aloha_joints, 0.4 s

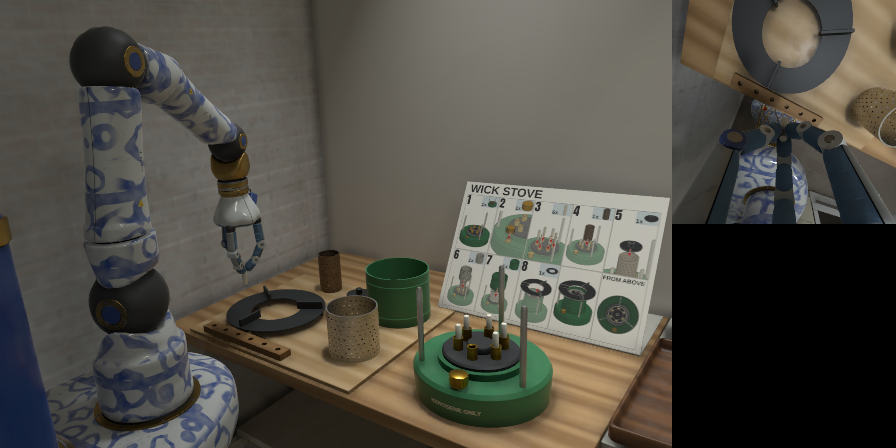R joints -109 -1 -101 124 -1 55 112, 383 48 177, 1 1 -100, -23 -97 -1, 4, tips 0 -11 147, 8 5 146, -8 5 146. Torso joints 533. Base. Camera -467 -660 559, 84 48 -27, 48 -88 -7
[-1.908, -0.014, -1.756, 2.167, -0.011, 0.964, 1.963, 0.03, 0.000, -0.011, 0.147, 0.008, 0.005, 0.146, -0.008, 0.005, 0.146, 0.533, 0.000, 0.000, 0.000]

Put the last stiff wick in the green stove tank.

[-1.848, 0.112, -2.131, 2.093, 0.105, 1.107, 1.393, 0.00, 0.000, 0.001, 0.140, -0.007, -0.005, 0.135, 0.007, -0.005, 0.136, 0.533, 0.000, 0.000, 0.000]
